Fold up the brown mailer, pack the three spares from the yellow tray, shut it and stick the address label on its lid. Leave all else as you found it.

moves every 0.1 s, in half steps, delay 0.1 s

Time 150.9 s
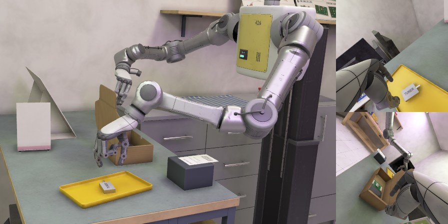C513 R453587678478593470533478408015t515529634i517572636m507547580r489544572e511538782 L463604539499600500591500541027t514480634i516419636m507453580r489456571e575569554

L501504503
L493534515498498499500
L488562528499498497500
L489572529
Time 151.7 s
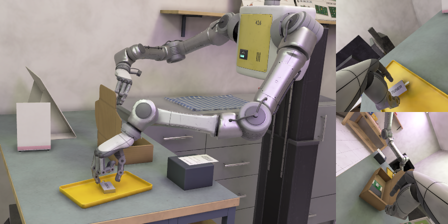C513 R454587678478593470533478408015t515529634i517572636m507547580r489544572e511538782 L461621544501600499591500541027t514480634i516419636m507453580r489456571e572573562

L503508499
hold
Lt501498500i500503500
L503498499t501495500i500506500
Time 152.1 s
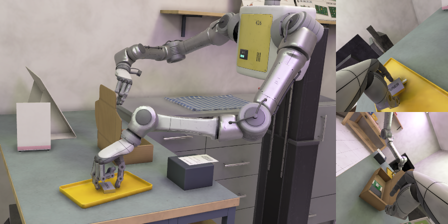C513 R454587678478593470533478408015t515529634i517572636m507547580r489544572e511538782 L461624544500600499591500541027t514480634i516419636m507453580r489456571e573573563

Lt501495500
Lt501495500i500506500
Lt501496500i500506500
Lt500500499i500502500
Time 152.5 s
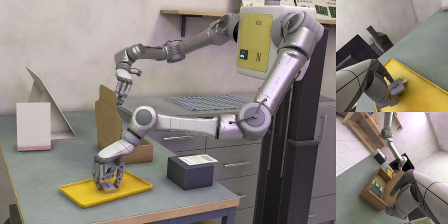C513 R454587678478593470533478408015t515529634i517572636m507547580r489544572e511538782 L461624544500600499591500541020t514475634i516425636m507453580r489456571e573573563

Lt500495499i500506498m500500499r500500499
Lt501489498i501511497m500500497r500500497
Lt501485497i502514496
Lt501485497m500500497r500500497
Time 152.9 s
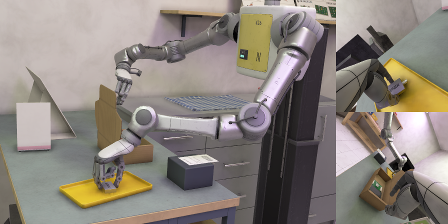C513 R454587678478593470533478408015t515529634i517572636m507547580r489544572e511538782 L461624544500600499591500541019t514475634i516427635m507453579r489456570e573573563

Lt501485497i502514497m500500497r500500497
Lt501485497m500500497r500500497
Lt501485497m500500497r500500497
L503494499t501485496m500500497r500499497
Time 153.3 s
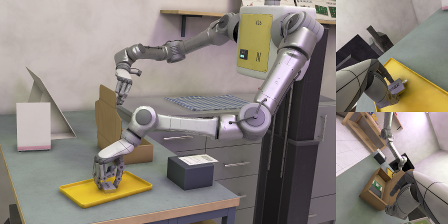C513 R454587678478593470533478408015t515529634i517572636m507547580r489544572e511538782 L461624544500600499591500541018t515474634i517427636m507453575r489456566e573573563

L504472500t501486496m500500497r500499497
L507450504500502500500t501486497m500500497r500499497
L516440519500510500500t501486497i502515496m500500497
L527442536500520500500t501486497m500500497r500499498
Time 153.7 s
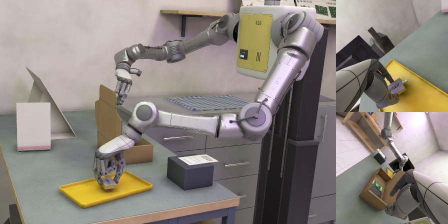C513 R454587678478593470533478408015t515529634i517572636m507547580r489544572e511538782 L461619544500600499591501541017t515473634i517426636m507453571r489455562e573573562

L543452557498536499500t501486497m500499498
L557462572498552496500t501486497m500499498r499499499
L565470585498560496500t501486497
L569474591499562497500t501485497
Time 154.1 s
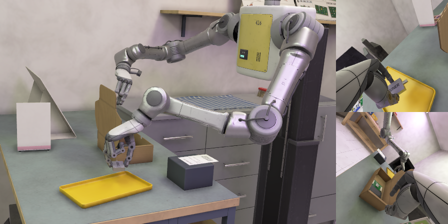C513 R454587678478593470533478408015t515529634i517572636m507547580r489544572e511538782 L471608557500600497599501513018t515474634i517427636m507452568r489454560e584574555

L571476595499562497500t501485497
L568476596500562496500t501485497
L564478595499562495500t501485496
L553480593499562495500t501485496
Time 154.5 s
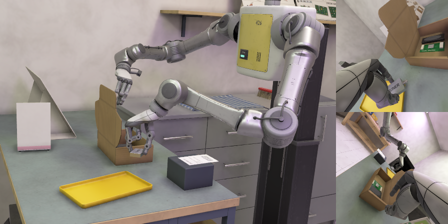C513 R454587678478593470533478408015t515529634i517572636m507547580r489544572e511538782 L483604574499600495597500475018t515474634i517427636m507452567r488454560e590573550

L531486594500556496500t501485496
L506492593500548496500t501486497
L476498593501542498500t501486497
L455502592501538498500t501486497
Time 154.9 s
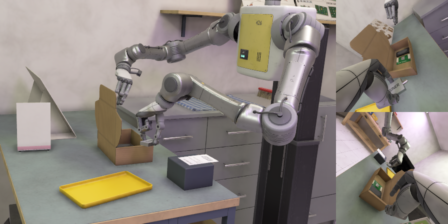C513 R454587678478593470533478408015t515529634i517572636m507547580r489544572e511538781 L490601594499600493579496439018t515473634i517427636m507452567r488454560e587570547

L443504594499534497500t501485497
L439506592498534499500t501485497
L445512582500534500500t501485497
L455522566500530500500t501485496
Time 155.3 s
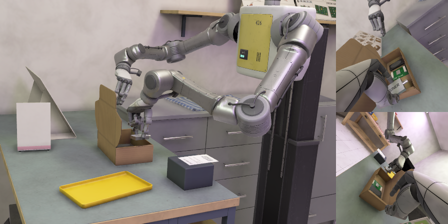C513 R454587678478593470533478408015t515529634i517572636m507547580r489544572e511538781 L477603615499600492558494419018t515474634i517427636m507452567r488454560e565565558

L471538543500520500500t501485496
L483552525t501485496
L495564509t501486497
L502566497t501486497
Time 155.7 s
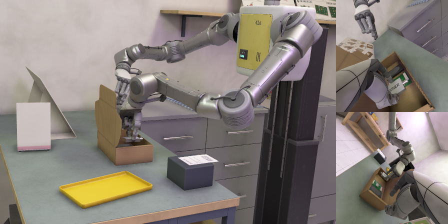C513 R454587678478593470533478408015t515529634i517572636m507547580r489544572e511538782 L471610623499600492548493412018t515473634i517427636m507452567r488454560e559564564

L507562493t501486497
L506552494t501485497
L504530498t501485497
Lt501485497
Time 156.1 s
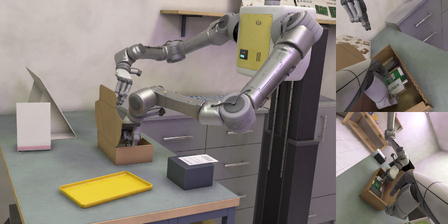C513 R454587678478593470533478408015t515529634i517572636m507547580r489544572e511538782 L471624623498600492548494413018t515474634i517427636m507452567r488454560e561568568

Lt501485496
hold
Ri499501500
Rt499496501i499507501
Rt497485502i499519502
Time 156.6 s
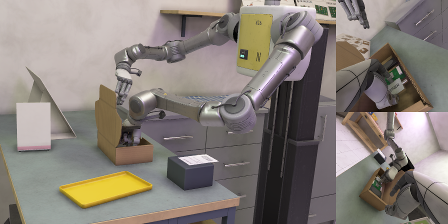C513 R454587678478593470533478408015t515529634i517572636m507547580r489544572e511538781 L471624623498600492548494413018t515474634i517427635m507452567r488454560e561568568

Rt496473501i500528501
Rt495469499i500532498
Rt496475497i500522497
hold
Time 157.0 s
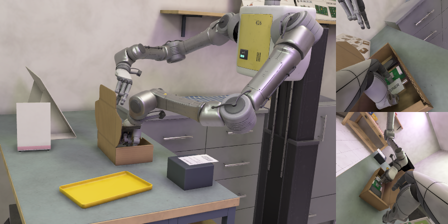C513 R454587678478593470533478408054t511504636i516600637m507547580r489544572e511538781 L471624623498600492548494413018t515474634i517427635m507452567r488454560e561568568

hold
hold
R507490485499512495500t500502500i500499500 Lt501489498i500510498
R509482470498524487500t501506501i501496501 Lt500496499i500503499
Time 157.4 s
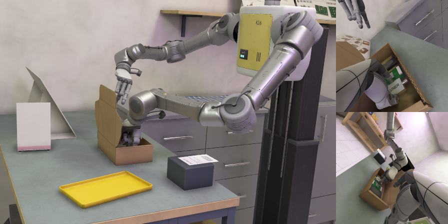C513 R454587678478593470533478408072t509490633i516610635m507547580r489544572e511538781 L471624623498600492548494413018t515474634i517427635m507452567r488454560e561568568

R511476462499530483500t501509500i500493500 Lt500501500i500499500
R511476462497530482500t501510500i500493499
R511476462496530484500t502510500 L503488499t500501500i501499500
R511478462498530485500t502510498i500494499 L503476499
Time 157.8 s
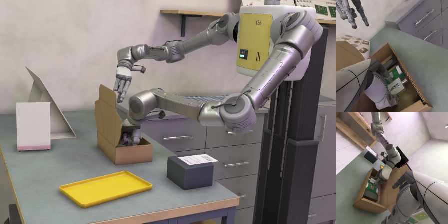C513 R455583672483595472512474404058t510499634i516601636m507547580r489544572e510539780 L471624623498600492548494413021t514476634i517426635m507452567r488454560e561568568

R513478463498530485500t502511495i500493497 L502464501t500502500i501498500
R513476463496530484500t502511491i500490493 L501460503i500497500m500501502r500501502
R510476464496532484500t502510490i500490490 L500456504t500501500i499497500m500501506r500501505
R506476464496530484500t502510493i500490491 L499454506m500502508r501501506
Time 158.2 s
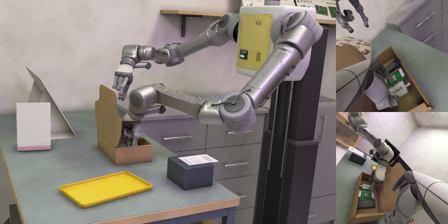C513 R457579664489596474488473405039t513513629i516591632m507547580r489544572e509543777 L471618623498600492548494413023t514477634i518424635m507452568r488454561e561567566

R506478464493530484500t502509497i501490495 L500456504m500501508r501501506
R505476465489528487500t501507499i501490498 L502460504m499500507r500501505
R505476465487528487500i501494500 L504464500r500501504
R502476466485528486500i500495500 L507464500502500501500t500498500i499501500m500499503r500501503
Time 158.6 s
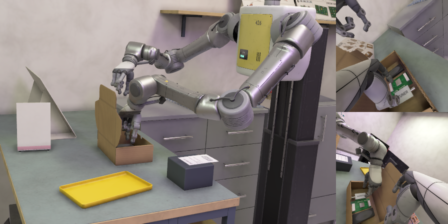C513 R458573656495595470462470412021t515525622i517576624m507547580r489544572e509553769 L470609625498600492548494413023t514477634i517422635m507454578r489456569e558564565

R502476466484526488500t500503500i500497500 L509470496501500503500t501495500i500505500
R500476465484526488500t499495500 L513476494500498507500
R500476465484528488500t500505499i502491497m500500498r500500498 L515482491501498510500t501496500
R500476465484528488500t500502500i500499500m500501500r500499500 L517488487501496514500i500503500
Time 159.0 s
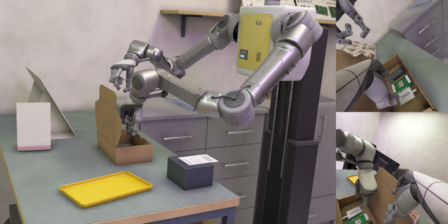C513 R458569650497592461445466423018t516526622i517573624m507547580r489544572e511560763 L472604624495600492549496413018t515474634i516425635m507453580r489457571e560563563

R500476465484528488500t501506499i501496499m500500499r500500499 L521494485501496514500t500493499i500507499m500500498r500500498
R500478465484528488500t500501500i499505501m500500501r500500501 L524500484502496515500t500499500i499501500m499500500r500500501
R495480466484528488500 L526504481501498517500t500497499i500504499r500499500
R491482469484526488500 L529510480500498516500t500503501i500497501m500500501r500500501
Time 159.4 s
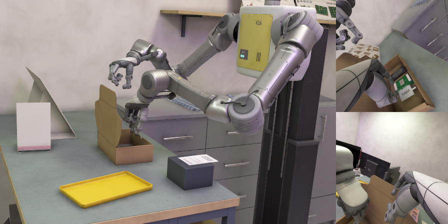C513 R457564642497587451428464441013t516529622i518569623m507547579r489544571e514570752 L475602621485599493552501414011t515469633i517431635m507453579r489457570e567567559

R487486468485524491500 L528512477500496516500i500498500
R484490469488520493500 L528512477502496515500
R480492471492512498500 L528512477501496517500
R476494474496504502500 L530512478500496516500
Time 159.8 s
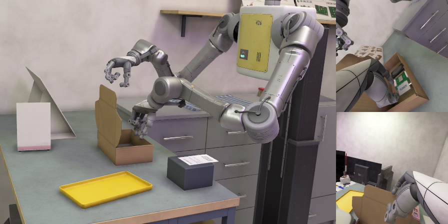C513 R454561635495582443416465458015t516529622i518573623m507547580r489544572e516576740 L480604617474596493553508416015t515471634i517428635m507453580r489457571e579572556

R470498477499500506500 L528512477500496516500
R465502481 L526510481501498514500
R477502488 L517506487501498510500
L508502495
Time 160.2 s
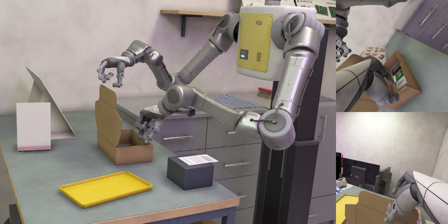C513 R446561630493581441416463459015t516529622i518573623m507547580r489544572e513575734 L485607612463592492554515417015t515472634i517428635m507453580r489457571e592577554

hold
hold
hold
R502498501
